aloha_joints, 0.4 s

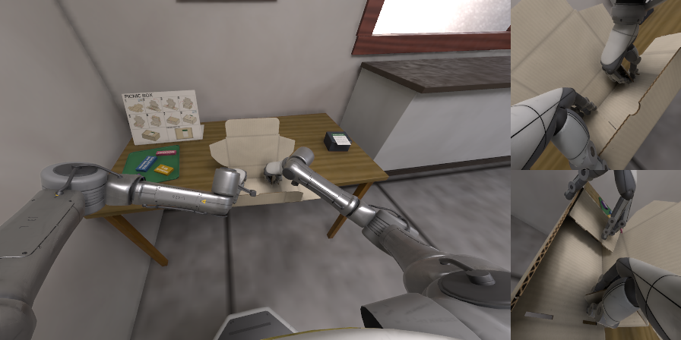R joints 29 36 -33 100 48 -63 -26, 668 -203 819, 23 -13 -96, 47 88 0, 0, tips 17 40 133, 23 55 133, 6 54 134, -11 55 130. L joints 71 32 -96 109 22 -70 90, 604 -35 868, 12 6 -99, -92 37 -9, 103, tips 9 7 134, 25 -113 135, 6 -113 135, -11 -115 131. Torso joints 742. Base. Head -11 44. Camera 130 -14 1445, 70 -13 -70, -19 -98 0
[1.244, 0.554, -1.668, 1.908, 0.386, -1.213, 1.565, 1.00, 0.009, 0.007, 0.134, 0.025, -0.113, 0.135, 0.006, -0.113, 0.135, -0.011, -0.115, 0.131, 0.505, 0.635, -0.570, 1.753, 0.835, -1.099, -0.446, 0.00, 0.017, 0.040, 0.133, 0.023, 0.055, 0.133, 0.006, 0.054, 0.134, -0.011, 0.055, 0.130, 0.742, 0.000, 0.000, 0.000, -0.187, 0.773]

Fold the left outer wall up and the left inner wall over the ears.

[1.322, 0.523, -1.713, 1.853, 0.628, -1.195, 1.404, 0.97, 0.009, 0.006, 0.134, 0.025, -0.113, 0.135, 0.006, -0.113, 0.136, -0.011, -0.112, 0.131, 0.498, 0.629, -0.581, 1.722, 0.830, -1.083, -0.465, 0.00, 0.019, 0.057, 0.127, 0.023, 0.048, 0.130, 0.006, 0.053, 0.133, -0.011, 0.055, 0.130, 0.742, 0.000, 0.000, 0.000, -0.187, 0.773]
